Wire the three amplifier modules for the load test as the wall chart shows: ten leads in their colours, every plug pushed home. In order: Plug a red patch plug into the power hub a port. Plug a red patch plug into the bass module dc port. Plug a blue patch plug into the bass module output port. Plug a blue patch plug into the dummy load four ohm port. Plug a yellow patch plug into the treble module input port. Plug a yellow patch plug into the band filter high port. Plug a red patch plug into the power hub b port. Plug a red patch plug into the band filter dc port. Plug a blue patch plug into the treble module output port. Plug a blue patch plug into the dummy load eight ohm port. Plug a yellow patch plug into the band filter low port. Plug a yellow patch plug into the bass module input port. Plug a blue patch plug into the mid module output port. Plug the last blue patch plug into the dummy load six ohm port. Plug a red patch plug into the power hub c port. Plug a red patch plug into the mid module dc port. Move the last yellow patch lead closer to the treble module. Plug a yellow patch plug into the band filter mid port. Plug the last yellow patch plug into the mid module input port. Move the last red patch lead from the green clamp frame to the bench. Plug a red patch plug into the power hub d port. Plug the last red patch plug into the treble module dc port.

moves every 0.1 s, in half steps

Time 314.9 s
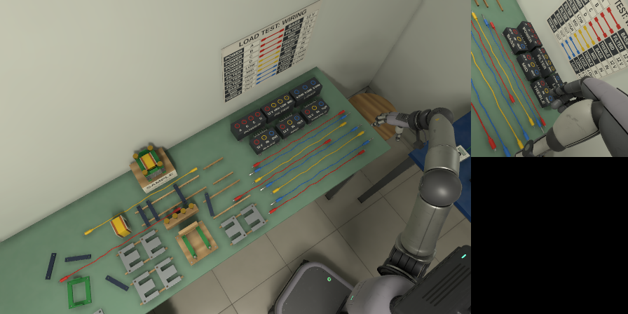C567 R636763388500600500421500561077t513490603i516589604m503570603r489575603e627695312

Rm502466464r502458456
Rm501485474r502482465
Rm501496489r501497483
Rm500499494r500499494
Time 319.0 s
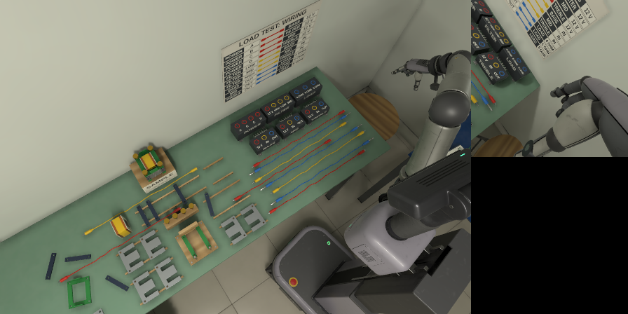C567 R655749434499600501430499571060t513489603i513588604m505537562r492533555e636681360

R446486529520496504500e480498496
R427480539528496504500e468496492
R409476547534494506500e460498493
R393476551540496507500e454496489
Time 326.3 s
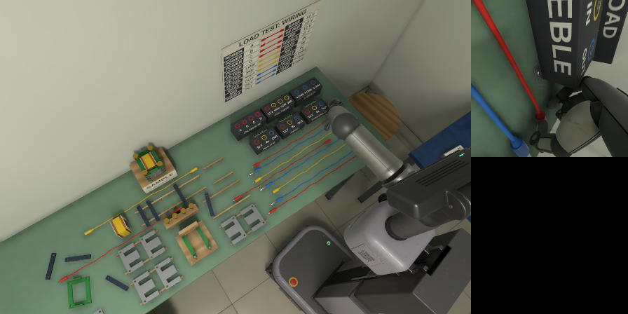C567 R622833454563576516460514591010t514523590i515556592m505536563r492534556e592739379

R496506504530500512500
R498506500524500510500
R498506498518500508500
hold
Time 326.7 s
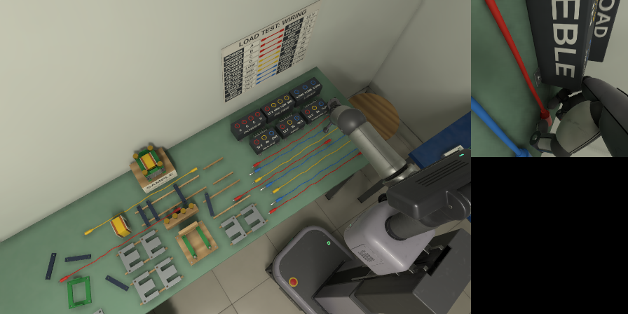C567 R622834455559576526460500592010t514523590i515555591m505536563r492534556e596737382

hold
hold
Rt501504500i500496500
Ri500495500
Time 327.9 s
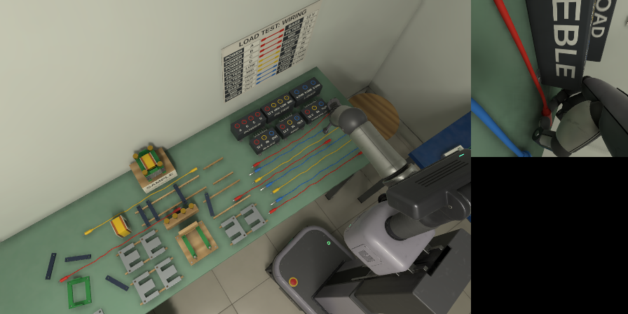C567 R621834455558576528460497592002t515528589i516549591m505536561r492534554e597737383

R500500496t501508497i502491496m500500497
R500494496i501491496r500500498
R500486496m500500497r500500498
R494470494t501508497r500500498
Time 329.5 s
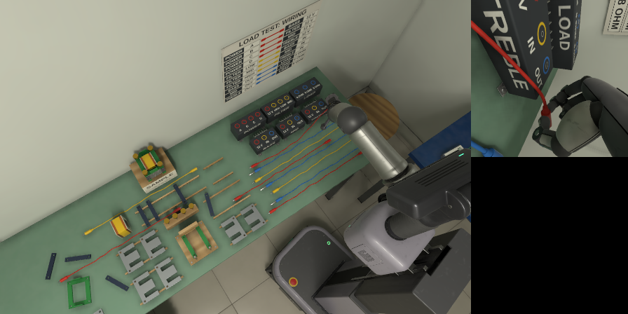C567 R615822453557578527461497592002t515528590i515548592m505538553r492535548e592727377

R436442481496512532500t501508497
R422432477497514538500
R412424475497516544500
R406422473497518546500
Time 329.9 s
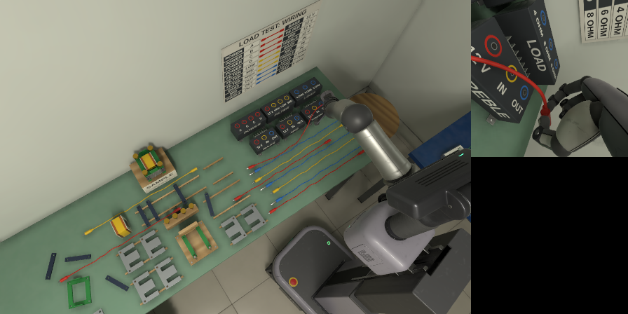C567 R604813450543588522468492594002t515529590i517548592m505538553r491536547e592716373

R402426473497518548500
R398432471495518548500
R396440471495518548500
R394448469495518546500e479470454
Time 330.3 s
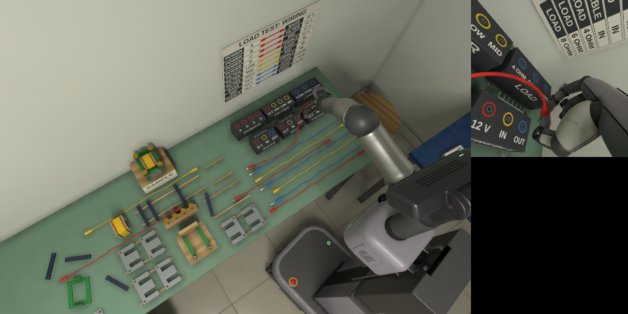C567 R588802445521596516480488597002t515529590i517548592m505538553r491536547e590708366

R392454469497518546500e477478456
R388462469497518548500e475486460
R386472468497518548500e476494462
R382480468497518548500e478500470
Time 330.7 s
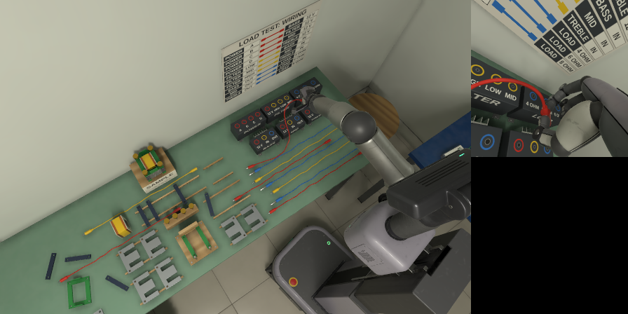C567 R572797441501599513492487599002t515529590i517548592m505538553r491536547e587705359

R380486466497518548500t501509496i501490494e488502482
R380492466497518548500t501511495i501488493e506498506
R380494466495518548500t501513493i500487491e524494528
R380494466495518548500t502514493i500485490e522500534
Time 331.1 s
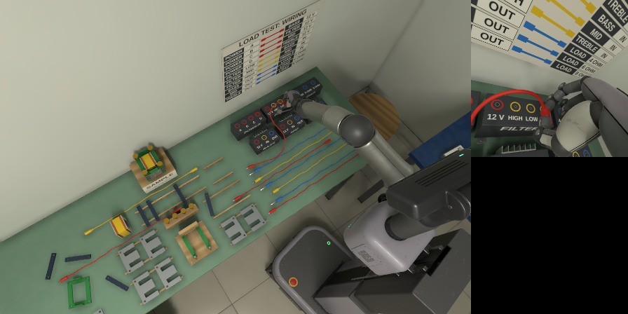C567 R550795435474596512506489599001t514529590i517548592m505538553r491536547e586705358

R380494466495518548500t503513493i502486491
R378494466497518548500t502511494i501488492m500500499
R376494466497518548500t503513493i503487491
R376496464497518548500t502511494i502488492
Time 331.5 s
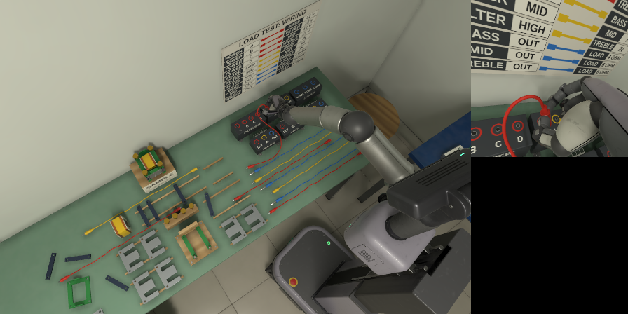C567 R531794430452587513518495598001t515529590i517548592m505538552r491536547e586708361

R378498464497518548500t502513493i501487491
R380508464497518548500t502515492i503486490
R384520466497516546500t502516491i503484489
R404542471497514538500t502517490i503483488e472584508
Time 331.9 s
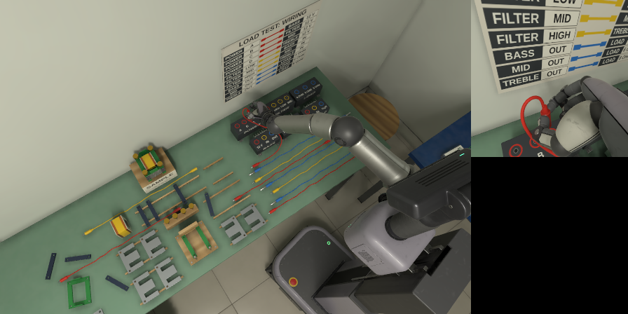C567 R512795425433572517528503596002t515529590i515548592m505537552r491536547e582716361

R430560479498510528500e478590514
R460568487e484582512
R482564492
R494554494t501516491i503484489
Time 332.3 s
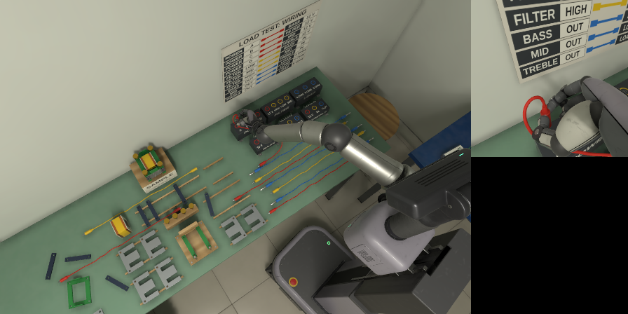C567 R502804422426564519532508595002t515529590i516548592m505537552r491536547e578729363

R500544496500500502500t501512494i502488493r500500499
Rt500509496i501491495
R502514498
hold
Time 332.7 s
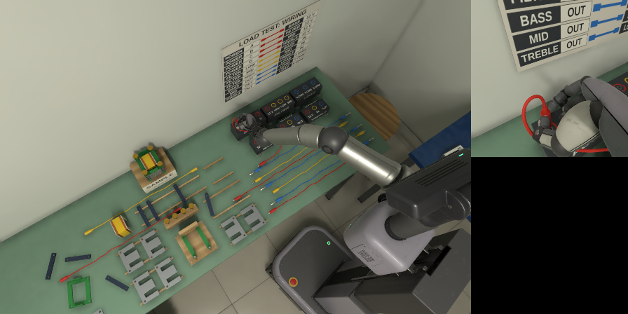C567 R502810422425564519531508595002t515529591i515548592m505537552r492536546e578734363

hold
R500498498
hold
hold
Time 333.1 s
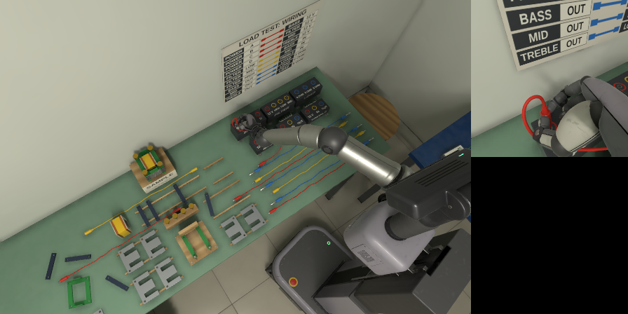C567 R502810422425564519531508595002t515529591i515548592m505537552r492536546e578734363

hold
R502500500500500502500
R504504504498500504500
R504506504
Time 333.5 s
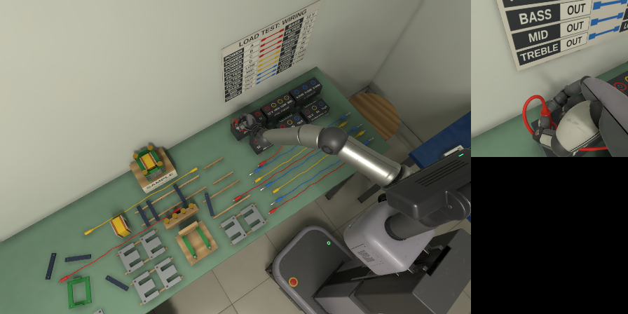C567 R502811422425563519531509595002t515529591i515548592m505537552r492536546e578735364

R502508502498500504500
R502510500
R500514498
R500516498
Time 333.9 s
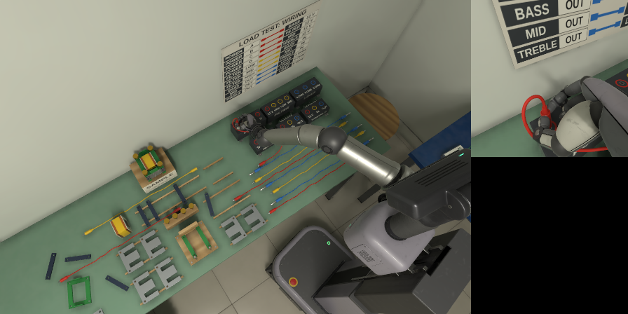C567 R502812423424562519531510594002t515529591i515548592m505537552r492536546e578736364

R500516496
Rt501511495i502489494
Rt501512494i503487493r500500501
Rt501514493i503486491
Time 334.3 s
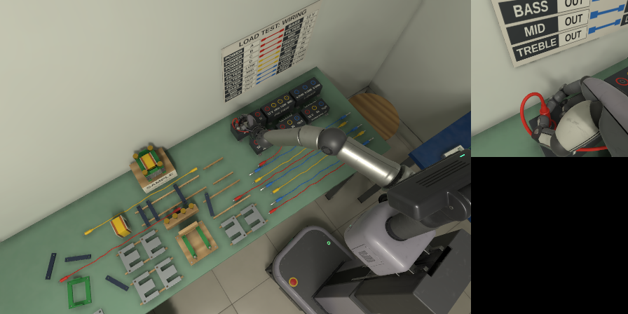C567 R503813423424562519531510594002t516529590i516548592m505537552r492536546e578737364

R498510496t501516492i503485490
Rt501517490i504483488
Rt501518490
hold
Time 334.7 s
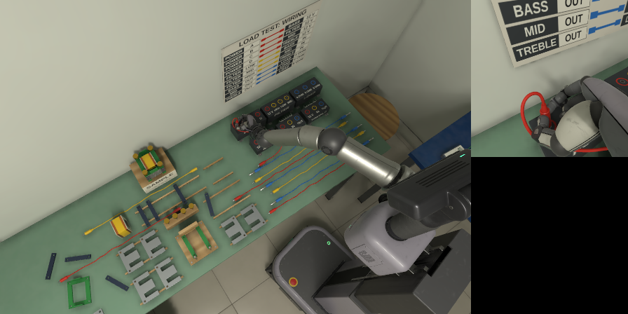C567 R503813423424562519531510594002t516529590i515548592m505537552r491536547e578738364

R498500496
R498492496
R498484496
R498476496
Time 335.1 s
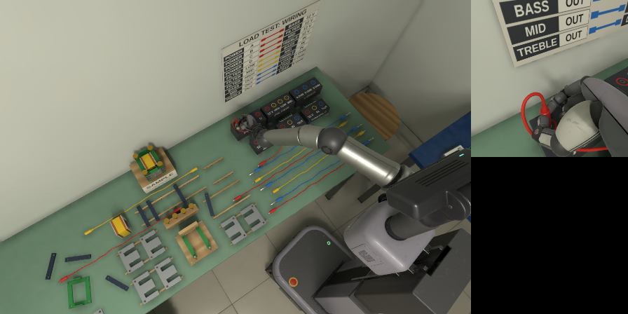C567 R502813423424562518531510594002t516529591i515548592m505537552r491536547e578737364

Rt501514492i503486491r500500499
Rt500509495i502490494m500501500
R502492498t500509496
hold
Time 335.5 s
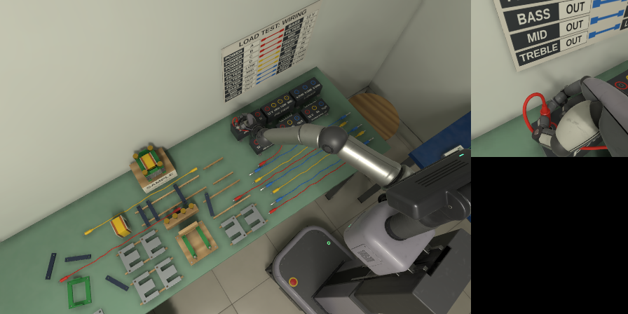C567 R502810423424562519531510594002t515528591i515548592m505538552r492536546e578734364

hold
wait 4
R502498498
hold
hold
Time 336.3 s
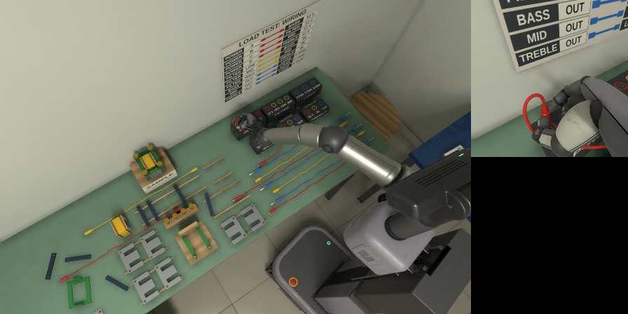C567 R502810423424562519531510594002t515528591i515548592m505538552r492536546e578734364

hold
R502502500506500498500
R502502500512500498500
R502504500518500498500
R502502500518500498500
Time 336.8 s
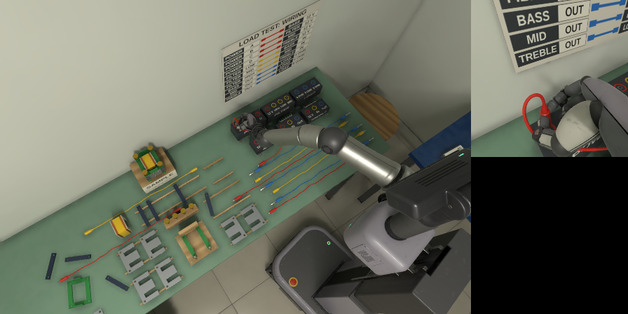C567 R503811423424562521531507595002t515528591i515548592m505538552r492536546e578735364

R502506498
R502508498
R502512498
R500512498
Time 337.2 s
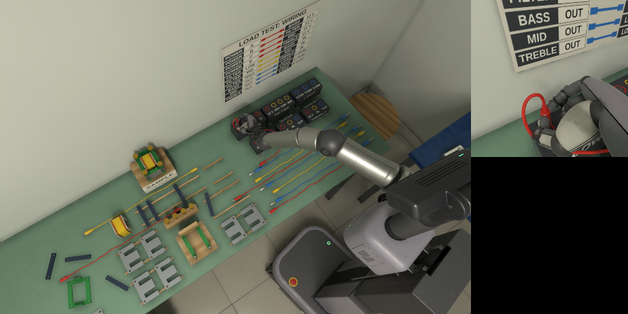C567 R503812423425561524531500595002t515528591i515548592m505538552r492536546e577737363

R500514498
R500514498
R500512496
Rt500511495i502489494r500500501
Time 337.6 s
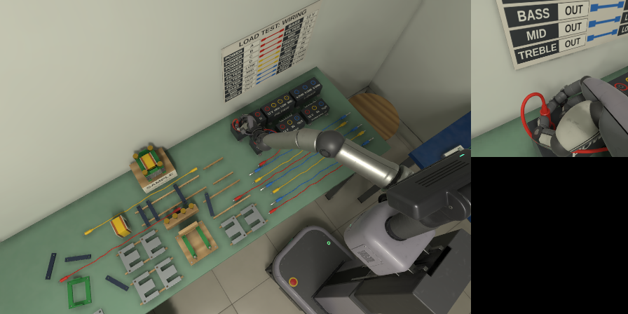C567 R503813423425561525531500595002t515528591i515548592m505538552r492536546e577739363

Rt501513493i503487492
Rt501514492i503486491
R500508498t501516491i502485490
Rt502518490i504483489
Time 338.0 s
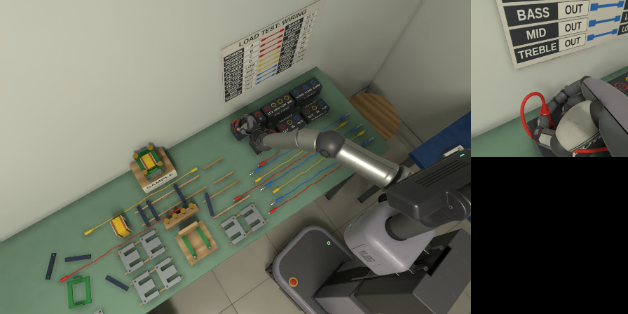C567 R503814423425561525531500595002t516528591i515548592m505538552r491536547e577739363

Rt501519489i504482488
R498510496i504482487
R496514494
R498516494
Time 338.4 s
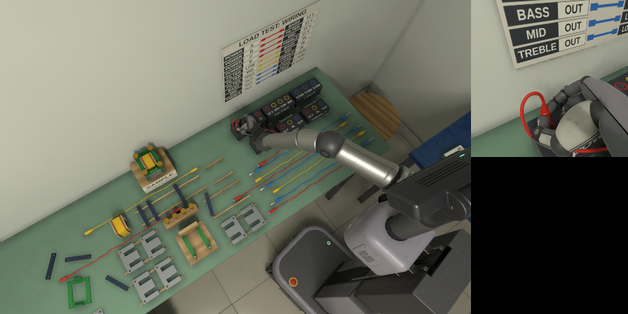C567 R503814423425561525532500595002t516528591i515548592m505538552r491536547e577740363

R500520492
R502522496
R500524498
R498524498
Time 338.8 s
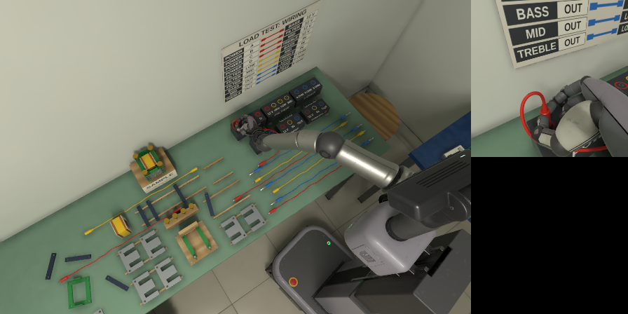C567 R503814423424560526532499595002t516528591i515548592m505538552r491536547e577741363

R496526498
R494522496
R498516494
hold
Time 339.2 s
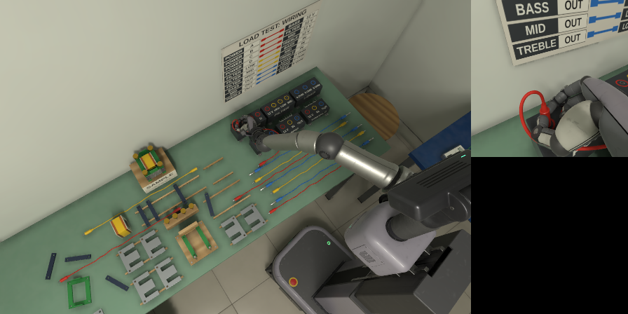C567 R503816423425560525532499595002t517528591i515547592m505538552r491536547e577742363

hold
hold
R498506494t501519489i504482488
R498498494t500514492i503487492m500499503r500499502
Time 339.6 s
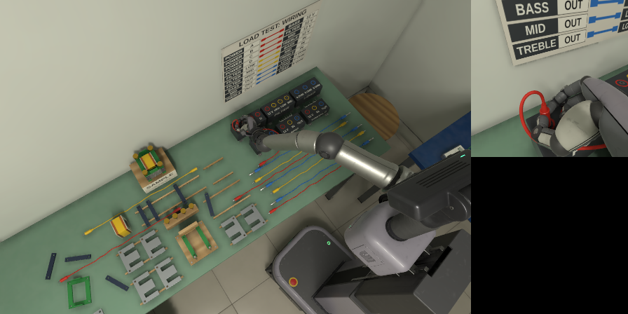C567 R503816423425561525532499595002t517528591i515547592m505538552r492536547e577742363

R498494494t499505497i501498497m500498506r500499504
Rt498498499i499505499m500497507r500497506
R498492496t498496500i499506500m500500503r500498506
R502490496t498495501i499506501m500500503
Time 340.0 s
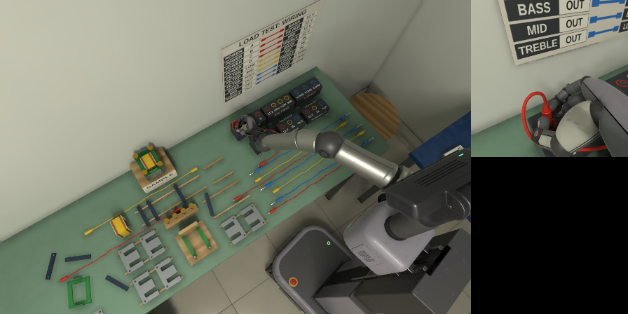C567 R502815423425561525531500595006t515526590i515553591m505536559r492533554e577740363

R516480494t499497501
R528470490t500499500i500501500m500500503e512450512
R532448488i500499500e518426510
R532428486500498500500e522412508
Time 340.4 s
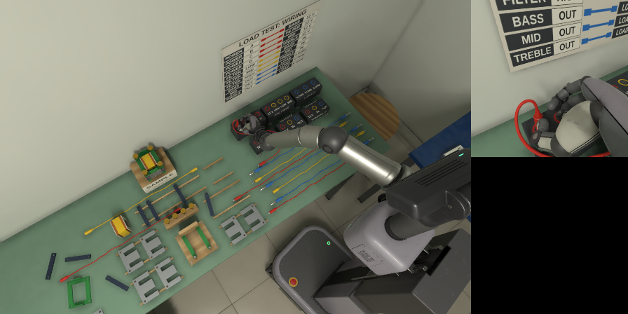C567 R506811422425561525531500595009t514524590i515555592m505536562r492533555e578734364

R534416474502488496500e526396500
R543416459502478490500t500499500i500502499e536386496
R553436443504466484500e544394499
R561464433504460480500i500501500
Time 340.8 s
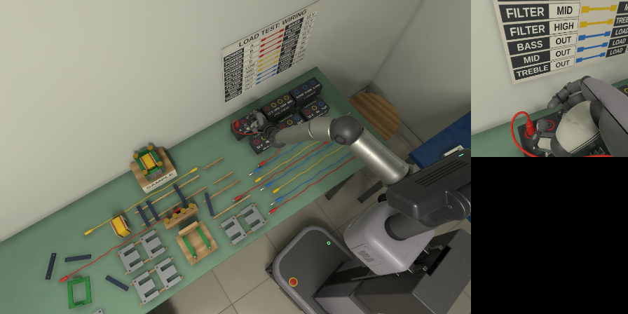C567 R513799416426565517520497598010t514524590i515556591m505536562r492533555e583718364

R563494429504456478500
R561516427504454478500
R561530427504452478500
R559538427504452478500
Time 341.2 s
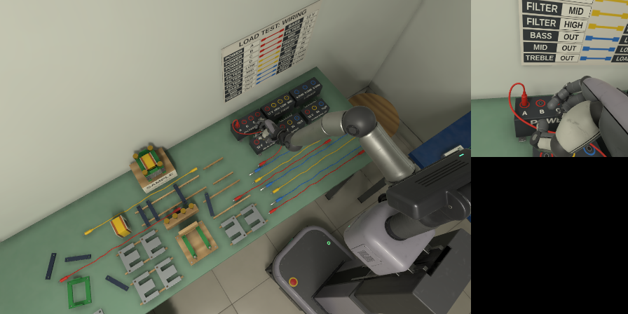C567 R523801405432573501495494600010t514524590i515556592m505536562r492533555e590709367

R557544429504452480500
R553550435504452480500
R549558441504452478500
R543564447502452478500
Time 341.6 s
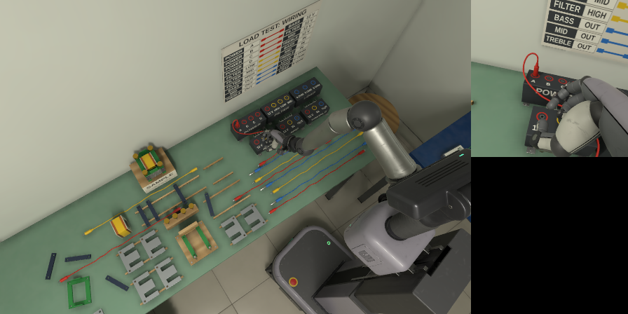C567 R530808396440579489473493596010t514524590i515556592m505536562r492533555e595710371

R537568454502454478500
R531568460502458480500
R524562468504464484500
R518554476504470486500
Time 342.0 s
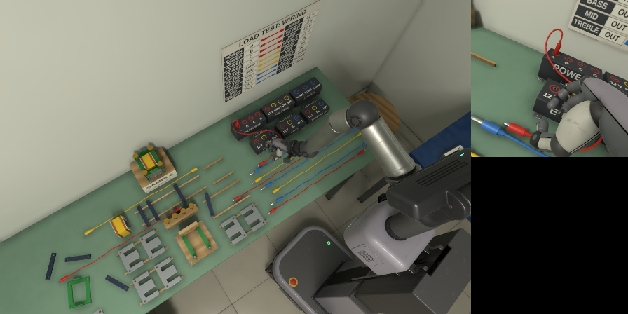C567 R536819389453586477450496587010t514524590i515556592m505536562r492533555e596715376

R512536486502480492500
R506520492
hold
hold
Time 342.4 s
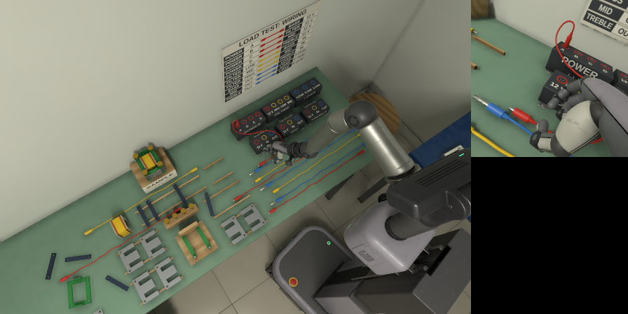C567 R538824387459587474443497582010t514524590i515556592m505536562r492533555e596718377

hold
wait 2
R490508492506500504500
R480518486512500508500
R472530480518500510500
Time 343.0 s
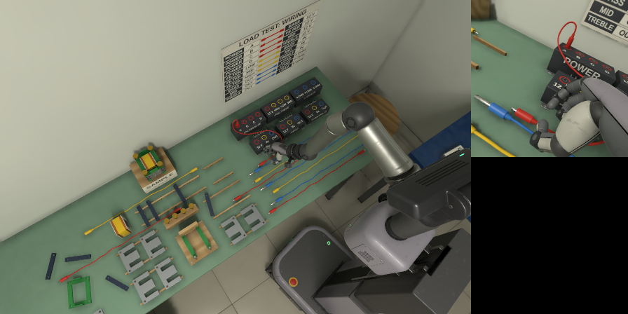C567 R536825386457587477443493582010t514524590i515556592m505536562r492533555e595720377

R470534480518500512500
R476534482516500510500
R484532486512500508500
R492528492
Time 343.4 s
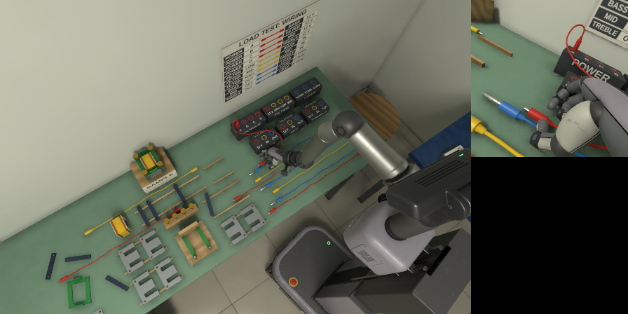C567 R533830384453587484444484581010t514524590i515556592m505536562r492533555e589726374

R496524494
R500516494496500498500
R504510492490500492500
R504506494484500488500
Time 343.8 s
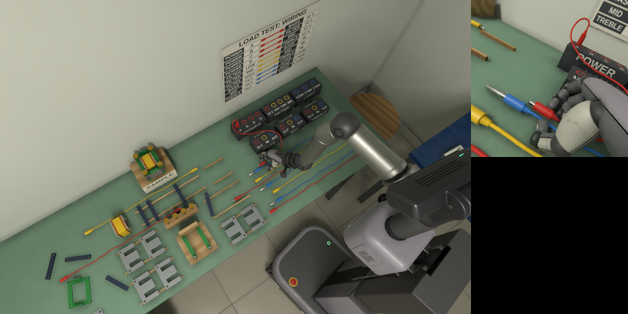C567 R532834383454587482443486581010t514524590i515556592m505536562r492533555e588730374

R502506496482500488500
R500506498484500490500
R500506498488500492500
R500504498
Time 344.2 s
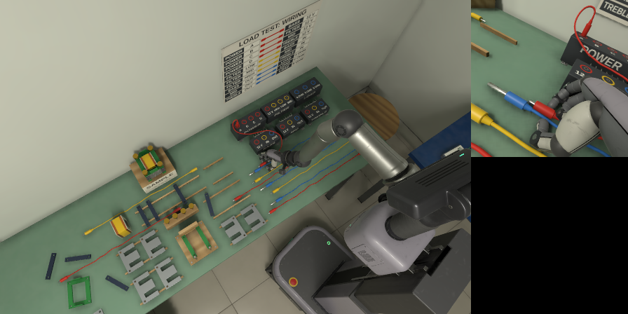C567 R533834383458587475443496582010t515524590i515556592m505536562r492533555e589729375

Rt500499501
hold
Rt499503501i500496500
Rt500504501i501495500
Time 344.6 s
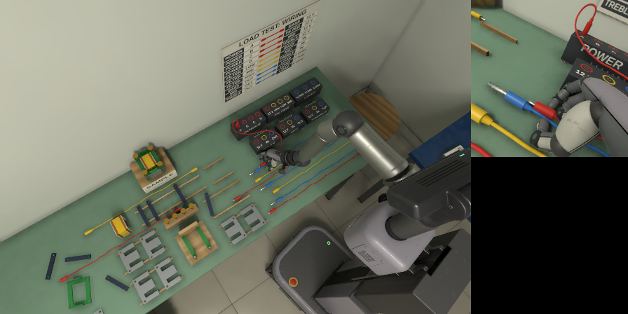C567 R533834383459587474443497582008t515525590i515554592m505536562r492533555e589728375

Ri501495500
Ri501495500
Ri499500500
Rt499502500
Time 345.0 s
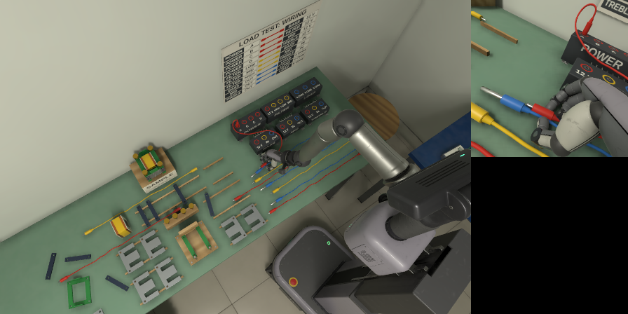C567 R533834383459587474443497582004t515527591i515551592m505536562r492533555e589728375

Rt499500499i500497498
Rt500503498i501493497m500500499r500501499
Rt500507496i502489495m500500497r500500497
Rt501509496i502490495
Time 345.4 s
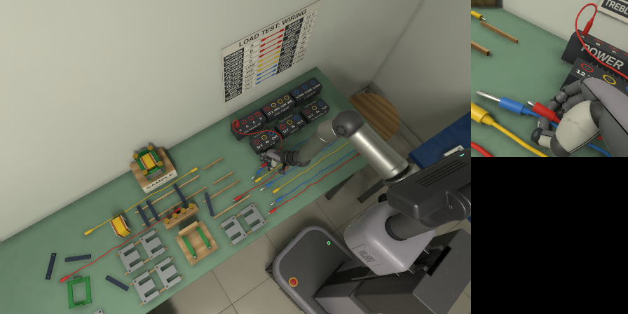C567 R533835383459587474443497582002t515527590i516546590m506536560r492534553e589728375

Rm500500497r500500498
Rt500506499i501495499m500500497r500500498
Rt500505499r500500498
R500492498t500506498i501494498m500500497r500500498
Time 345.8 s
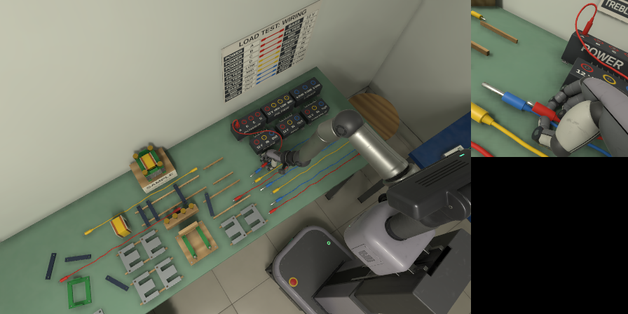C567 R533835383459588474443497582001t515528589i516547591m506536557r492534551e589728375

R500484500t500508497i501492496r500500498
R498468506t500507497i501493496m500500498r500501498
R496454512t500504499i500496498m500501498r500501498
R492446522i501496498
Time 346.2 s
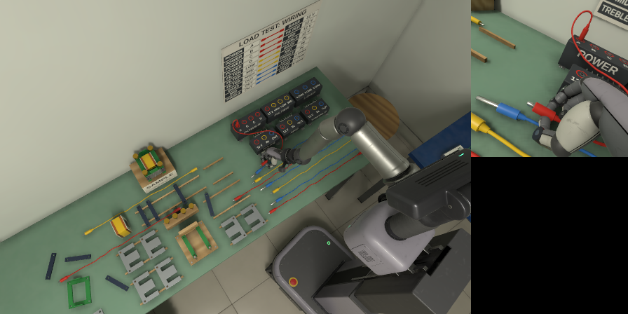C567 R532830384459588474443497582001t515528590i515547592m506537554r492535548e590725375

R490442528r500501499
R492456522
hold
R498488504
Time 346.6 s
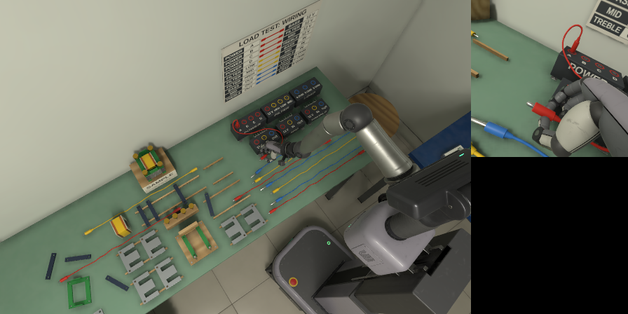C567 R531824388459587474443497582002t515528590i516547592m506537553r492536547e593720376

hold
hold
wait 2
Re518508518
Re538518535
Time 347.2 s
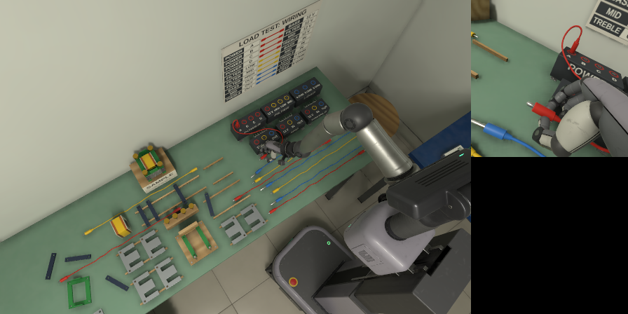C567 R531824388459588474443497582002t515528590i516547592m506537553r492536547e594720376

R500500498e559528551
Re569538555
Re575546555
R500498498e573550549
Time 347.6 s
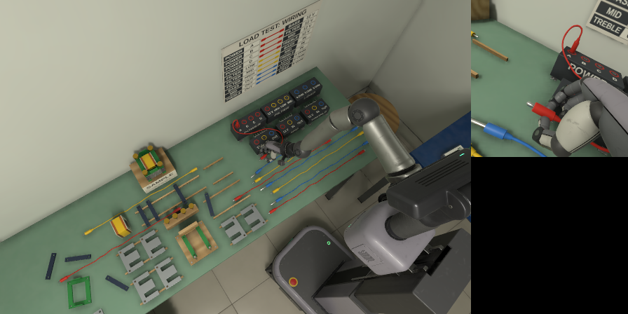C567 R531824388459588475443497582002t515528590i516547592m506537553r492536547e603725384

Re575556545
Re573560539
Re570564533
R500490500506496498500e550546521
